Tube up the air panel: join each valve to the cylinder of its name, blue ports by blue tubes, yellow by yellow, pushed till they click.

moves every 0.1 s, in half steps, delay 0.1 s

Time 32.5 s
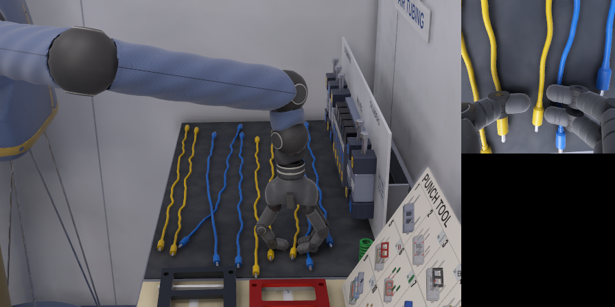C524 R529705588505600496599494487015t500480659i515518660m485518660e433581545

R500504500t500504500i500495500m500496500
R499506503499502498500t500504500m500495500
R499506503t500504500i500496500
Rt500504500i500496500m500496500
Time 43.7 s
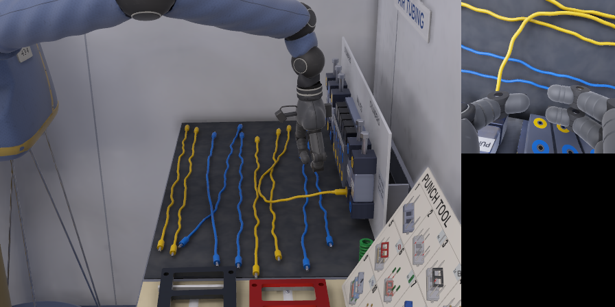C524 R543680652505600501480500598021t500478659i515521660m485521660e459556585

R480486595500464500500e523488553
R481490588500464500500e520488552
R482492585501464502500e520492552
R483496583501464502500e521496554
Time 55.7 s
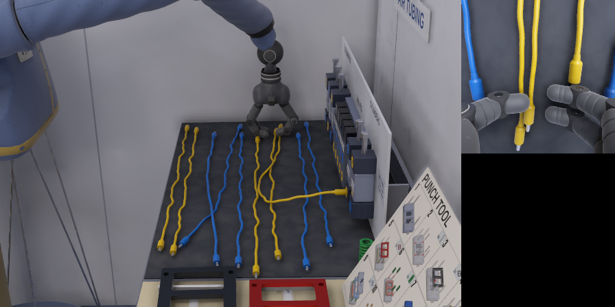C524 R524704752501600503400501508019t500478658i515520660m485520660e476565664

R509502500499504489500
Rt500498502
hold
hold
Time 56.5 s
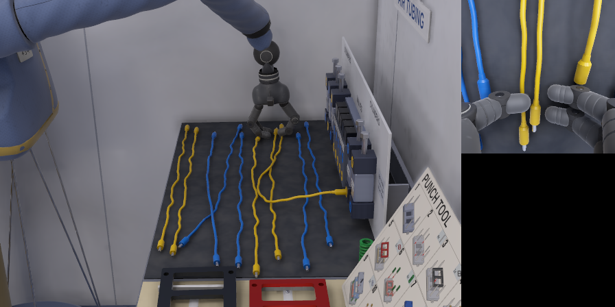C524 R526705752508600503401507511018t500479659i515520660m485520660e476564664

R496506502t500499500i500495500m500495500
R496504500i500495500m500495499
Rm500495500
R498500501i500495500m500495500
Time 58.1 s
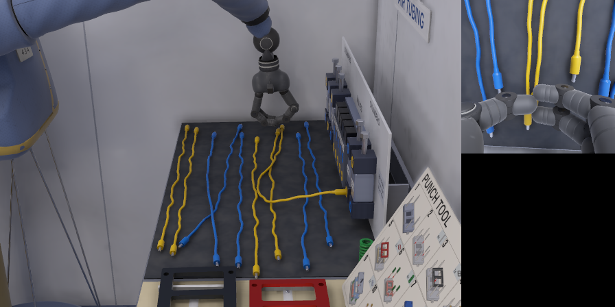C524 R526695752508600503401507511000t500488656i515503658m485503658e475557663

R496504502t500499501i500504501m500504501
R498512501t500493502i500512502m500512502
Rt500490503i500516502m500516502
R499502503t500492502i500514501m500514501
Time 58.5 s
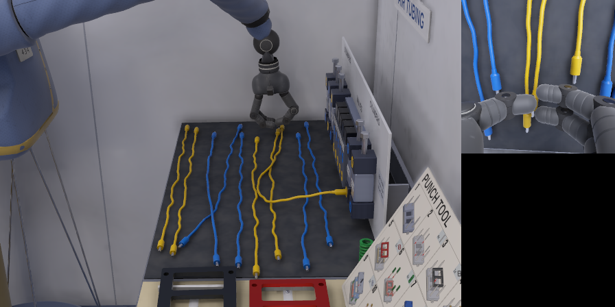C524 R526697752508600503401507511003t500485658i515510659m485510660e475558663

Rm500508500
hold
Ri500501500
hold
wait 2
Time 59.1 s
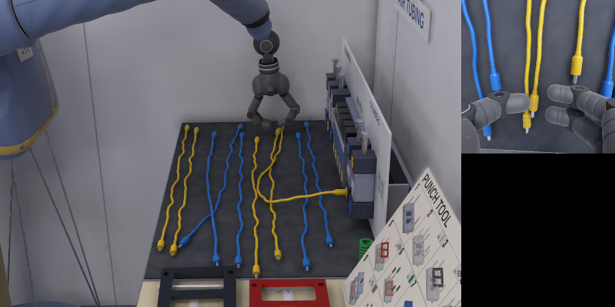C524 R526697752508600503401507511020t500478659i515521660m485520660e475559663

hold
R492480497
R489462490
R487446471
R487440453500502500500
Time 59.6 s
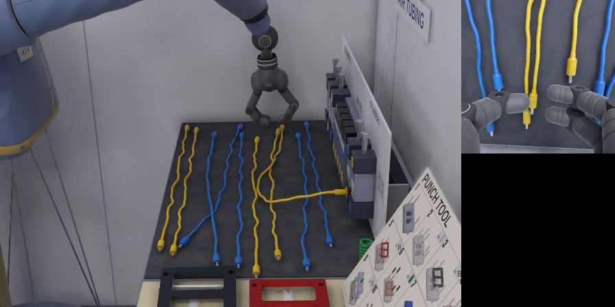C524 R524692751508600503401508511020t500478659i515521660m485520660e474556661

R490442432500504500500e488458435
R493450417501510502500e487462424
R494460417499522503500
R499470421499532503500
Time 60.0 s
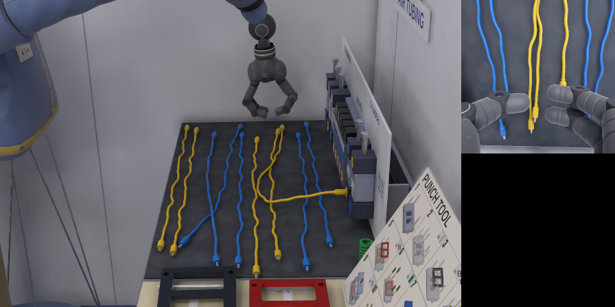C524 R523680735508600503402508517020t500478659i515521660m485520660e471546646

R500480429499536503500
R502482433501538502500
R500484438500538500500e494502450
R500486438498538501500e493500457
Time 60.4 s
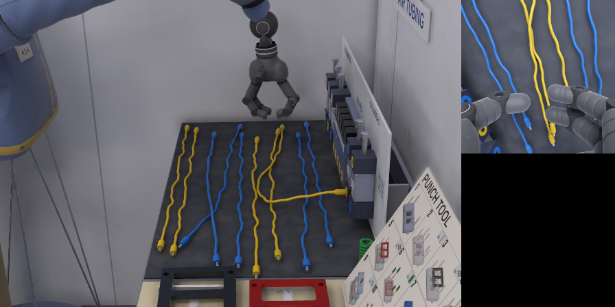C524 R523676719508600501410506544020t500478659i515521660m485520660e470545631

R502488442499538503500e494504459
R500490443501538502500
R503492444500536500500
R503492446498536501500
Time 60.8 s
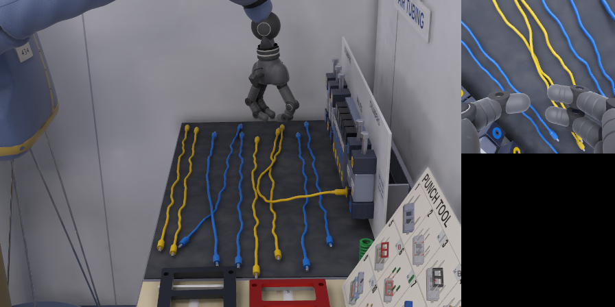C524 R524674705507600499426506567020t500478659i515521660m485520660e467545620

R502492448499538503500
R501494449501538502500
R502496446500538500500e491506462
R502496448500538500500e491508462
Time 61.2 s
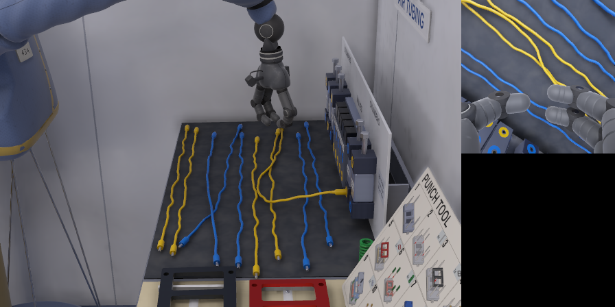C524 R525673692506600498452505587020t500478659i515521660m485520660e465546608

R501494451500536500500e492512464
R501496451500536500500e492514464
R501496451500538500500e492514464
R503498450500538500500e492516464
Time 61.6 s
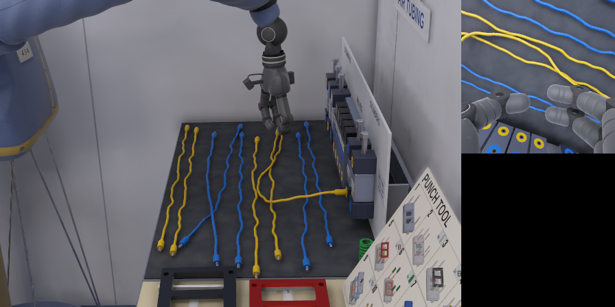C524 R525673682505600497475504597020t500478659i515521660m485520660e463548602

R503498450500536500500e493516466
R501498451500536500500e491514467
R502498453500538500500
R502498453500538500500
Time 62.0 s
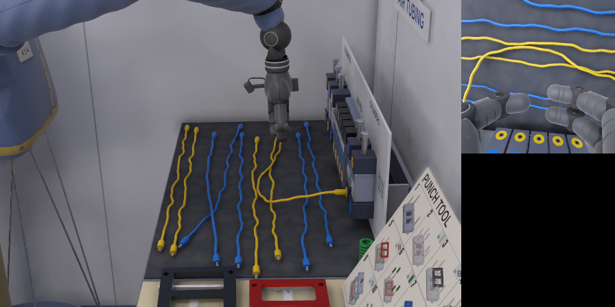C524 R526673669503600496507504600020t500478659i515521660m485520660e460551591

R504498452502538499500
R504498452502536499500
R501500451500536500500
R501500451500538500500e489512472
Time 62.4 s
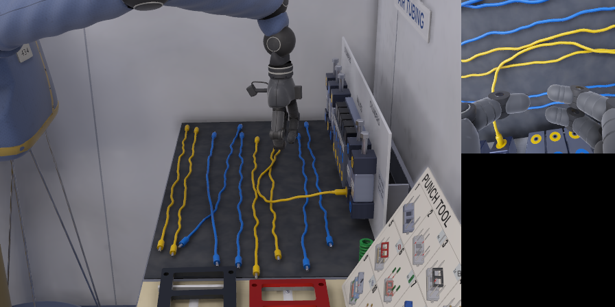C524 R527673660503600496531503595020t500478659i515521660m485520660e458553585

R503500450500538500500e488514470
R503500450500538500500e487510471
R501504451500538500500e484492481
R503502450501536497500e485490483
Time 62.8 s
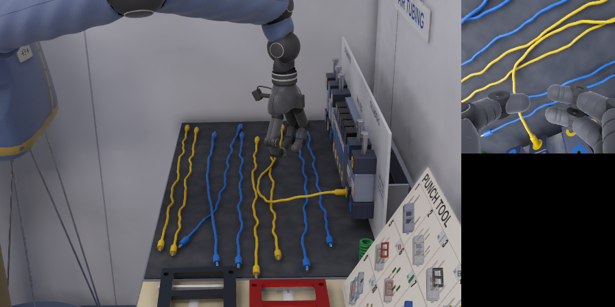C524 R528675647501600496560502580020t500478659i515521660m485520660e453554577

R503500450499536498500e487504477
R502504448500538500500e487516471
R503506446502538499500e486518469
R505504445501536497500
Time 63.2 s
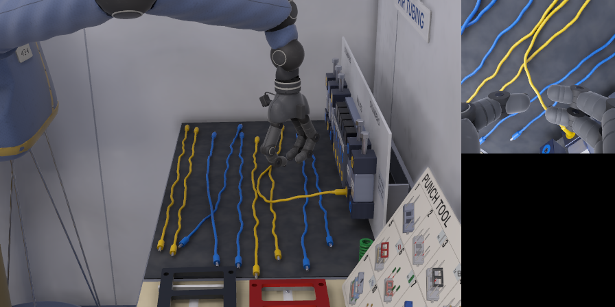C524 R529676636500600496578502563020t500478659i515521660m485520660e450554573

R504504443499536498500
R503506444500538500500
R504508441500538500500
R505510438499538498500
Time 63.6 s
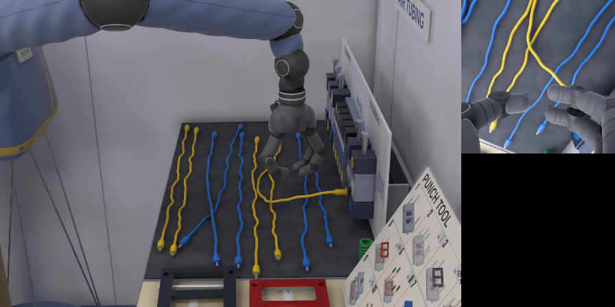C524 R531677623500600497592501538020t500478659i515521660m485520660e447558566

R503512435499536498500e486520474
R504514432499536498500e483518473
R506514427499538498500e482522471
R505520421499534498500e485528472
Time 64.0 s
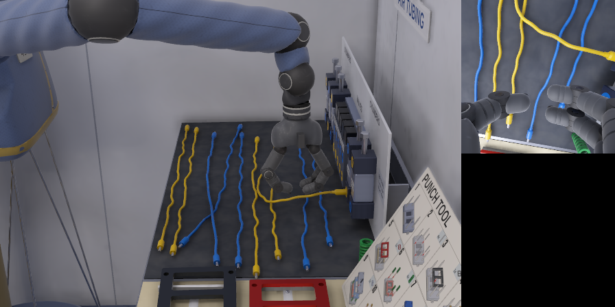C524 R532681608500600497599500511020t500478659i515521660m485520660e442562559

R505528412499520498500e486528474
R505534407e486532474
R505536416e487530477
R503536430e493526485
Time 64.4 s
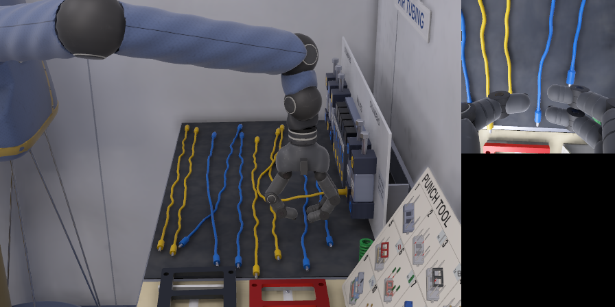C524 R534688589500600497600500498020t500478659i515521660m485520660e438567552

R501532451e498526490
R499528465e500532491
R498520477e501530493
R498514486
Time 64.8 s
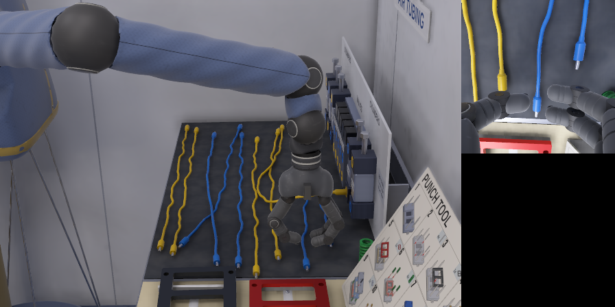C524 R534696578500600497600500498020t500478659i515521660m485520660e436573548

R497506495
R498500501
hold
hold
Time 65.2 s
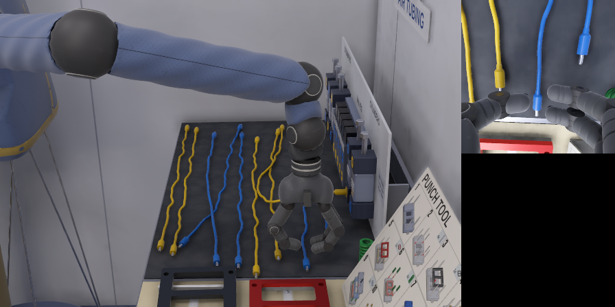C524 R534697577500600497600500498020t500478659i515521660m485520660e436574548

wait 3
R497494503
hold
R499496503
hold
hold
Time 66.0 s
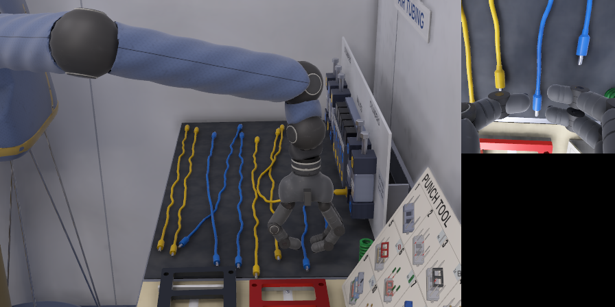C524 R535697577500600497600500498020t500478659i515521660m485520660e436574548

R498506505
R499516507500498500500
R501522506
R502524504
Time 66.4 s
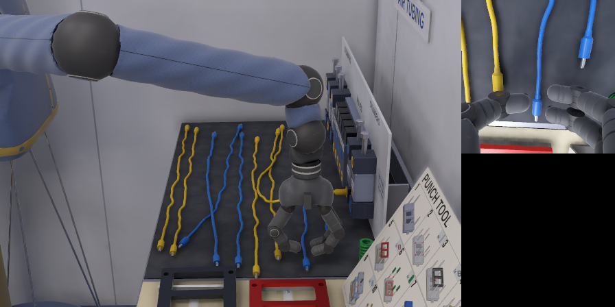C524 R535700578500600497600500499020t500478659i515521660m485520660e436575548

R499522503
R497518503
hold
R498498501
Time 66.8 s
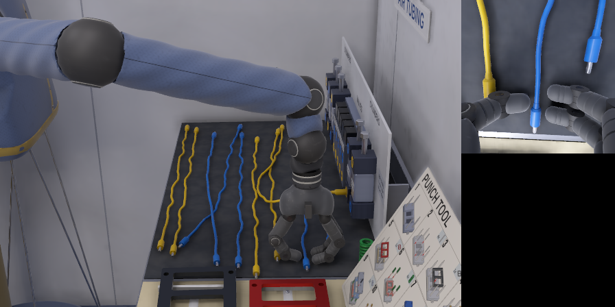C524 R535705578500600497600500499019t500478659i515520660m485520660e438578549

R498498501
hold
Rt500505500i500496500m500496500
R498498501i500495500m500495500
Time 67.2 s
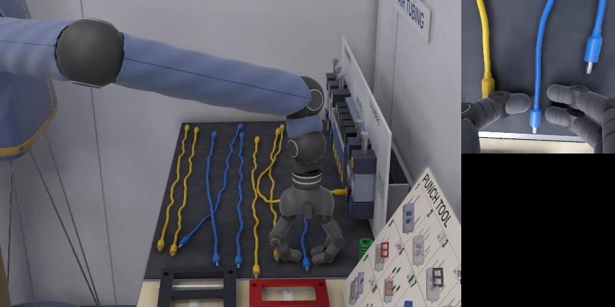C524 R535705578500600497600500499019t500479659i515520660m485520660e437578549

R498500501t500505500m500495500
Rt500503500i500495500m500495500
R496500502t500503500i500496501m500495500
Rt500503500i500496501m500495500
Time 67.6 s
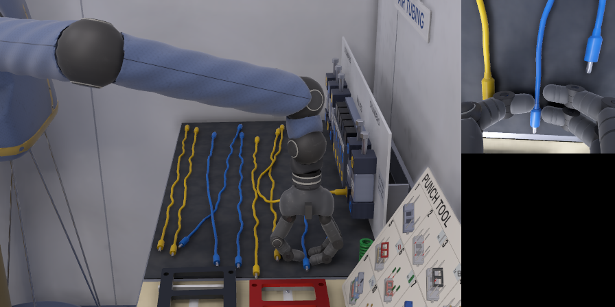C524 R535705578500600497600500499008t500484658i515514660m485514660e438578549

Rt500503500i500496501m500498500
R498498501t500504500i500495500m500500499
R498496501t500504500i500495500m500501499
R496492502t500500499i500495500
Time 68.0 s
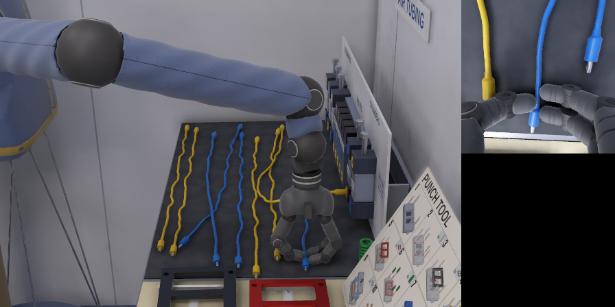C524 R535705578500600497600500499003t500486659i515511660m485513661e437578549

R496484502i500494499
R498472501t500500499i500494499
R499462503t500502499i500499499
R497458503t500504498i500498498m500498499e503484505
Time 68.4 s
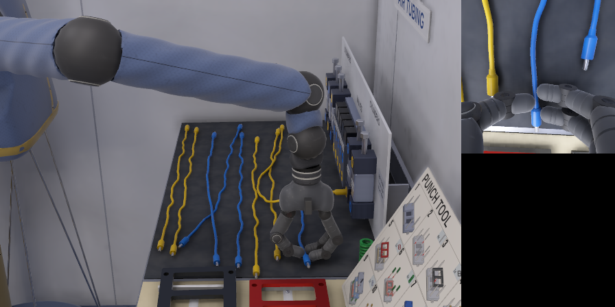C524 R535701577500600497600500499004t500484660i515507661m485514660e437577548

R497460503t500506497i500497497m500496498e503482507
R498472501t500507496i500495497
hold
hold
